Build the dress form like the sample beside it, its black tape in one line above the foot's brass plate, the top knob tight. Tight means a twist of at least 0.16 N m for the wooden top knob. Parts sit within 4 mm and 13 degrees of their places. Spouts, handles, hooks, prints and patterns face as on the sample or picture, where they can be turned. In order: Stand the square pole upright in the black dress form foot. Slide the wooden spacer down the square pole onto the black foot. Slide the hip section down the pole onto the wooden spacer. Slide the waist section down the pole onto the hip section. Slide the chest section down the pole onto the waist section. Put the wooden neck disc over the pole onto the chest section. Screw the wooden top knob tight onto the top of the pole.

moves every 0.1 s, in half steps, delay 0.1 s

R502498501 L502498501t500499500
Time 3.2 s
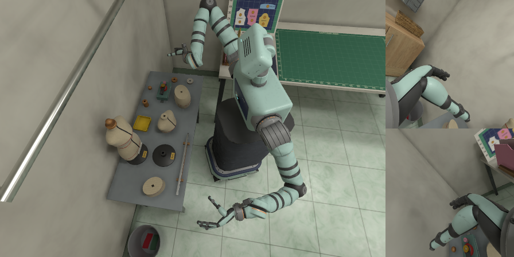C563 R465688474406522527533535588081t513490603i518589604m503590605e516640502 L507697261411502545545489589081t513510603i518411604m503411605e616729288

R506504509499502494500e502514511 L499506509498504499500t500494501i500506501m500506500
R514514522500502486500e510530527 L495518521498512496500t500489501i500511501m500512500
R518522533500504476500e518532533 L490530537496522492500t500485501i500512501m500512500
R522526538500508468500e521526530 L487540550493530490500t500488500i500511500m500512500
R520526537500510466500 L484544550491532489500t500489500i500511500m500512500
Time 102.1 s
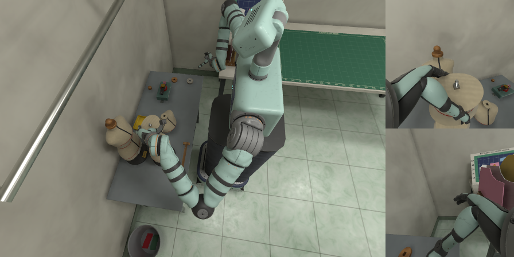C563 R509728500426560529536500593081t513474594i518604595m504605595e546647506 L447687346509572568600494492081t512512602i519409604m503418606e505691264

L501602498e557556526
L503598500e552546527
L503586500t502465503i498518504m500512500e546536525
L503566500e532524520
L501544498e521516512
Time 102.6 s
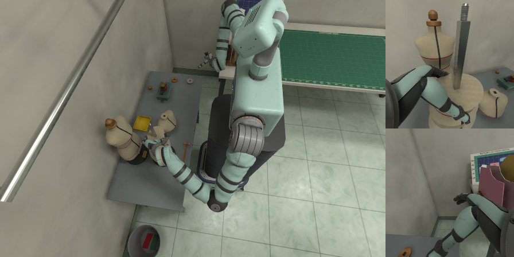C563 R509728500426560529536500593081t513474594i518604595m504605595e546647506 L447714346510572568600495492081t512512602i518409604m503417606e521705271

L501530498498500499500e513510509
L503522500e508506506
L503510500
hold
hold
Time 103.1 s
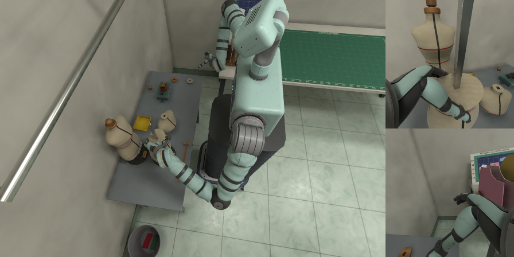C563 R509728500426560529536500593081t513474594i518604595m504605595e546647506 L446720346509573568600495492081t514512603i519409603m503417606e524708274

hold
R487492488500490500500t500503501i500497502m500497502 Lt500474504i498514504m500509500
R470488473498480499500t500508505i500491506m500492506 Lt500491502i499504501m500503500
R448482456498474499500t500511507i500488508m500488508 Lt500501500i500499500m500499500
R430480440497468500500t500509505i500488507m500488507 Li500499499m500499500
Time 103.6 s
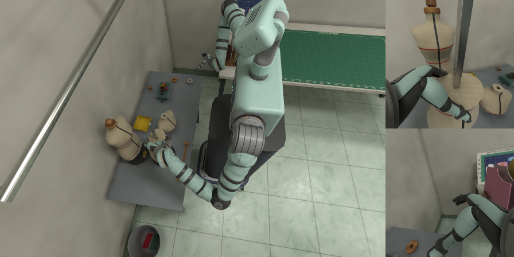C563 R504727496424561521527501596081t512479597i518599599m504600599e545646506 L447720346509573568600495492081t515512602i519408603m504416606e524708274

R424478434496466499500t500506503i500487505m500488504 Lt499501499i500498499m500498500
R426478432498464499500t500507503i500487503m500488502 L501498496t499500500i500497498m500498500
R428480432498462499500m500490501 L498482482500500500500t498502499i499493496m500493498
R432482434498462499500t500509502i500493500 L497464466t498506496i499488492m500487495
R434484434498464499500t500511501i500496500m500495500e453486483 L497450456t501509494i499486490m500487494
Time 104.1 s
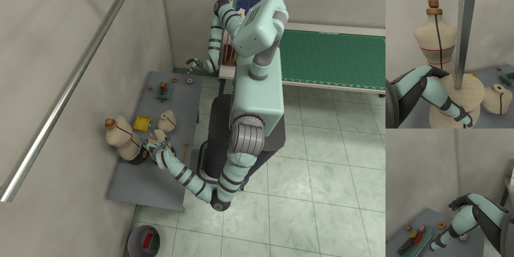C563 R483722477422562493493503600079t512490603i518581605m504582605e535645504 L446718344510573568600494492081t514518601i519405602m504411605e524707272

R437486433497464500500t500508501e451482482 L499448450t500506496i500491493m500489494
R439488434497462500500m499500500 L515462437500506500500t498502498i500496496m500494496
R440490433500462500500t500505501i500497501m500498500 L539480425500512500500t498500499i500499498e549464449
R444492430500462500500t500502500i500500501m500499500 L556504425502516501500i500499498e571474460
R447494430498464499500i500501500 L570526430502522501500i500498498e581480469
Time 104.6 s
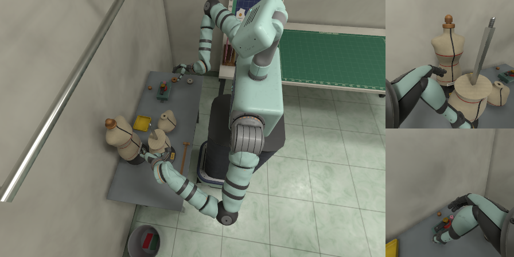C563 R465719457430563466459504591064t512501605i518576606m503578605e522641499 L451710327513573567599495486081t512524596i518398598m503398598e528698259

R447498430498464499500 L575540436500526500500i500498497e578486480
R448502428500462500500 L575546443499530502500i500497497e568490487
R453508425500462500500 L575550453499536502500i500497497e555492492
R459512427498464499500 L572550461500538500500i500497497e541492497
R472510443498464499500 L566544469502538501500i500497497e527494500
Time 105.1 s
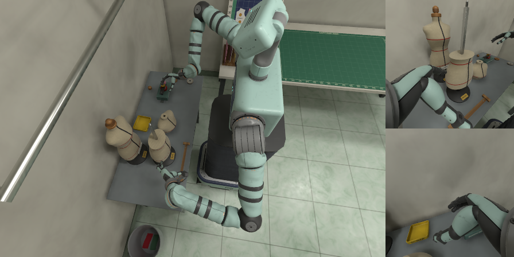C563 R452721435447563443429505571064t512501605i518578605m504578605e508639489 L472722310530574561591496459081t512524595i518398598m503398598e549694254

R485508462500464500500 L563542477500538503500i500497497e517496500
R495512472500464500500 L568546484499538502500i500497497e515500503
R501520471500464500500 L575552492499538502500i501497497
R505538459500466500500 L582558495502534501500i501497497
R507554449501470498500 L584560496502528501500i500498497
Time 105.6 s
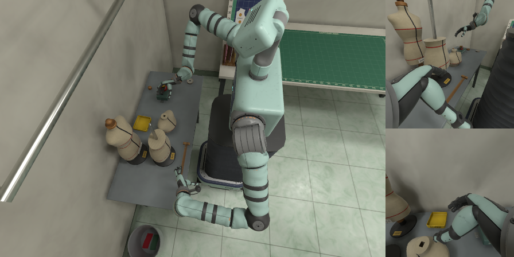C563 R449726423470563428409505542064t512501605i518578605m504578605e503640484 L491736305547574548572499430081t512524595i518398598m503398598e556693255

R508562447498482499500 L580556498500520500500i500498497
R507564453498492499500 L572550500499514502500i500498497
R502548470 L556536501i500497497e535510520
R502528484 L536522501i500497497
R502514494 L519510501i500497497
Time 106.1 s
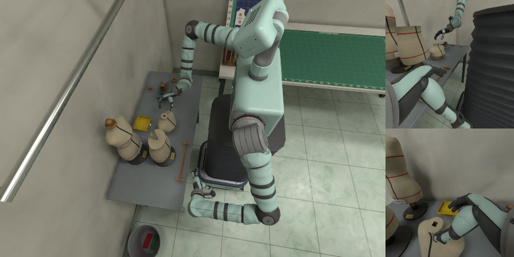C563 R450742411480563425405506530064t512501605i518578605m504578605e497654476 L510750304553574541561500421081t512524595i517399598m503398598e567695260

R501506498
R501502498
hold
hold
hold
hold
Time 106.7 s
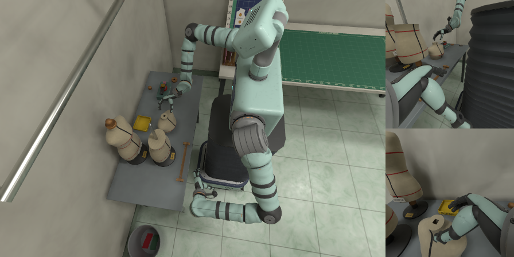C563 R450744410480563425405506531064t512501605i518578605m504578605e496657474 L511751304553574541561500421081t512524595i517398598m503398598e569695261

hold
L503498502
hold
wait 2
R498506489
R496516478
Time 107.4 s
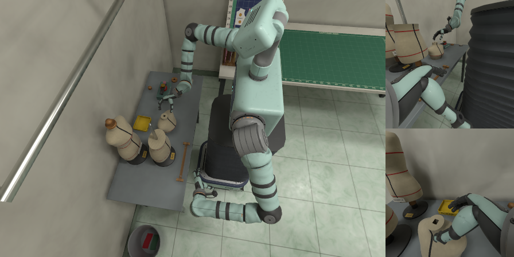C563 R450744410480563425405506531064t512501605i518578605m504578605e496657474 L512751304553574541561500421081t512524595i517398598m503398598e569695261

R496518475
R496518478
R498516482
R498512486
R500506493
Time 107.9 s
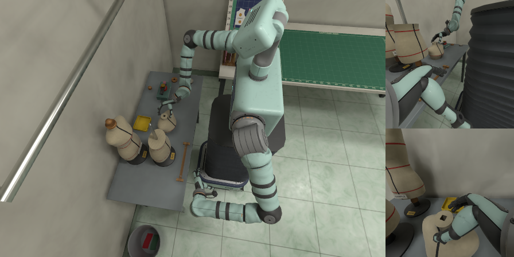C563 R448750403480563425405506531064t512501605i518578605m504578605e494663469 L511751304553574541561500421081t512524595i517398598m503398598e569695261

hold
L502496501
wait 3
Rt500505500i500495500m500495500
hold
Ri500495500m500495500
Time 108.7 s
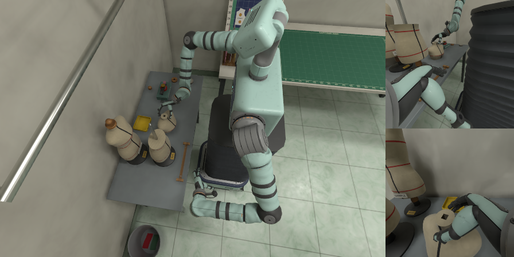C563 R448751403480563425405506531059t513503605i518575605m504575605e494664468 L511751304553574541561500421081t512524595i517398598m503398598e569695261

Rt500504500i500495500m500495500
Rt500504500i500495500m500495500 Li500498498
Rt500504500i500495500m500495500 Li500498498
Rt500504500i500495500m500495500
Rt500504500i500495500m500501500 Li501498497
